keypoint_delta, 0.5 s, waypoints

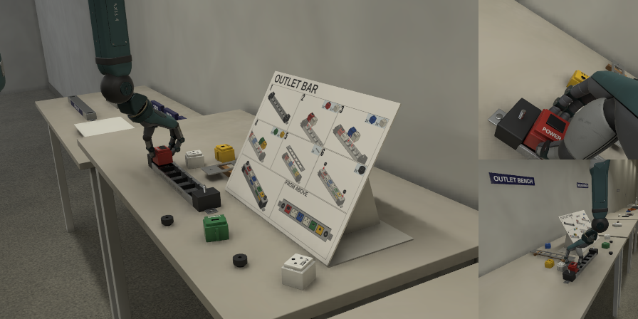R -228 438 1385, -11 97 22, 88 0 47, 34, tips 15 21 124, 24 69 125, 6 70 125. Base. Camera 1343, -2 32 95, 100 6 0

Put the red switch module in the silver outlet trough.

R500511502512499503485500490t502532490i498485496m500483494
